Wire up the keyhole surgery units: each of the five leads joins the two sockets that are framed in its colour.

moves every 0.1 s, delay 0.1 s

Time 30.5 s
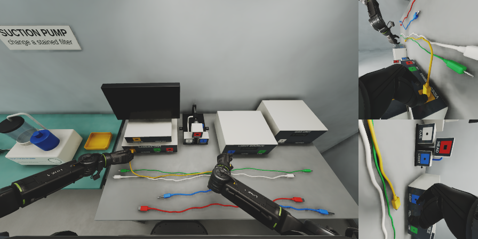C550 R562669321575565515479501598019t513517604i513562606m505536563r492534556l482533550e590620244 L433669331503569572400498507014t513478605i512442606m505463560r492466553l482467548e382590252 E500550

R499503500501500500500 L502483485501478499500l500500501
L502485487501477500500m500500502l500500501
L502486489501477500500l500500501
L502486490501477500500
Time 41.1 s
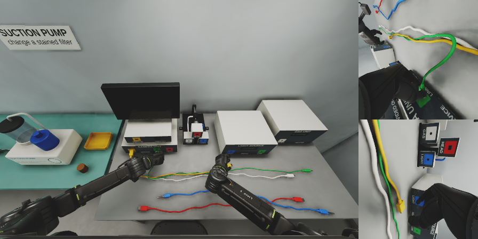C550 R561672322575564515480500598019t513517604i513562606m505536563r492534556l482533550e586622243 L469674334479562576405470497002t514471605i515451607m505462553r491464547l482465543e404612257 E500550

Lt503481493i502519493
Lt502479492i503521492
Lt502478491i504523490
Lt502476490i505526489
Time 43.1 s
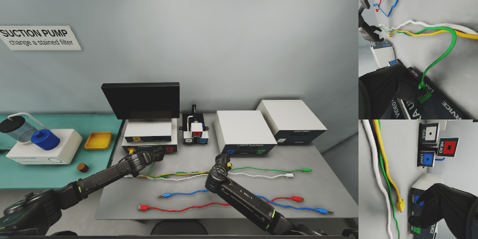C550 R561672322575564515480500598019t513517604i513562606m505536563r492534556l482533550e586622244 L468674339479562575404470498000t517468604i513450607m505462553r491464547l482465543e404611263 E500550

hold
hold
R502509505e494503497 L498500506t500468483i507538478
R504517508e488506495 L499500501t500470485i507536481
R505524509499501500500e482508493 L499500498t499472486i506534482
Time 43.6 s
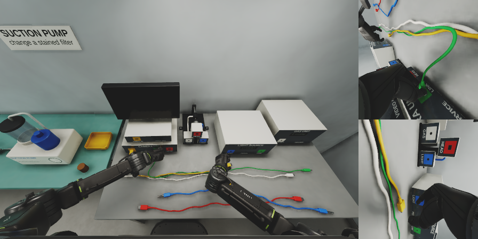C550 R562673323575564515480500598019t513517604i513562606m505536563r492534556l482533550e586622244 L468674339479562575405470498000t517469605i514450607m505462553r491464547l482465543e404611263 E500550

R504525507e481508493 L499500496t499473487i506533483
R502523503e484506495 Lt499473488i506532485
R501518500t500503500i500496500 Lt500480492i504524490
R500512498t500505500i500494500 Lt501493498i502509498
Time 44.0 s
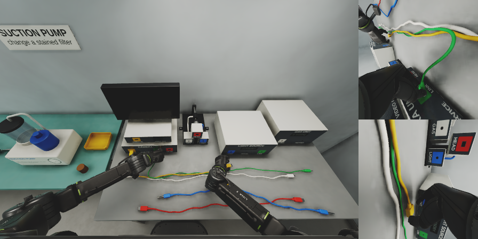C550 R563681324575564514481501598019t513517604i513562606m505536563r492534556l482533550e580624240 L469674337479562576405470497001t516469605i513450607m505462553r491464547l482465543e404612259 E500550

R500507498t500505500i500494500 L500499500t501500500i501500500
R500504499t500504500i500494500 L500498499t501501500i500499500
Rt500504500i500493500 L500498498t501502500i500499500
Rt500504500i501492499 L500498497t500502499i499498499
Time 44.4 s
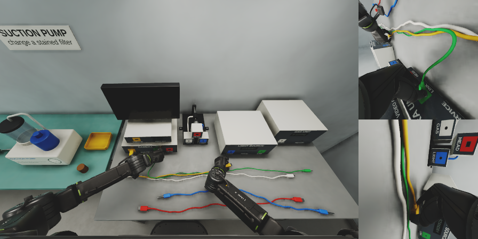C550 R563683324575564514481500598011t512523604i512556606m505536563r492534556l482533550e578625241 L469674337479562576405470497004t517471605i513448607m505462553r491464547l482465543e404612260 E500550

Rt500504500i501491499 Lt499505499i499494498m500500501r500501501l500500501
Rt500505500i501490499 Lt497509500i499490497m500501505
Rt501504499i502491498 Lt497508500i500490495m500501503r500502505l500502504
Rt502513496i503483494m500500498r500500498l500500499 Li500496499m500501505r500501503l500501503
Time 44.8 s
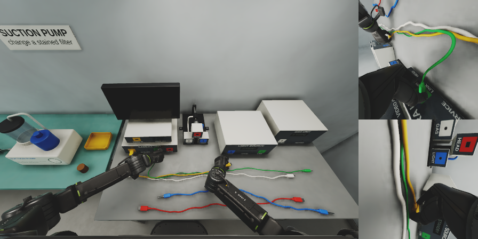C550 R563683324575564515481500598007t512525605i512554607m505536563r492534556l482533550e579625241 L469674337479561576405470497013t515478605i512441605m506463556r491465548l481465544e404612259 E500550

Rt503520492i505475489m500500497l500500498 Lt498502500i500501501m500500505r501502504l501501505
Rt502521491i505474488r500500497 Lm500500505r501501503
Rt502522491i505473488m500500497l501500498 Lt499500500l501501502
Rr500500498l501500498 Lr500500502l500500501
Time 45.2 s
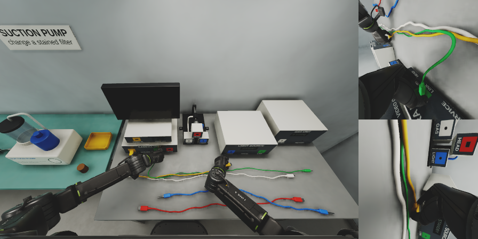C550 R563683324575564515481500598005t513527604i513553606m505536560r492534553l482533548e579625241 L469674337479562576405470497017t513481605i512440605m506463561r492467553l482467549e404612259 E500550

Rm500500497r500500498 Ll500500501
Rr500500498l500500498
L502499499r500499501
Rm500500497r500500498l500500498
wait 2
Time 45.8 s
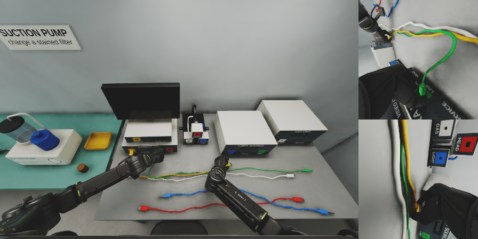C550 R563683324575564515481500598005t512527604i513552606m505537556r492533550l482533545e579625241 L469674337479562576405470497016t513481605i513440605m506463562r492466555l482467550e404612259 E500550

Rm500501498r500501498l500501499
hold
R500497498 L501497496
R499490498 L503491489
R497477498e497502489 L506482479
